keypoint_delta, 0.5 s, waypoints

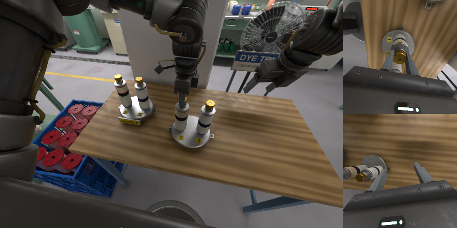R 307 285 368, -3 94 34, 100 0 7, 74. L 44 341 371, 0 100 0, 23 0 97, 30. Base. Head 11 49. Camera 558, 0 75 66, 100 0 0

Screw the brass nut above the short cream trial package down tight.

R500500500 L499500500509500457493500544 B500500500
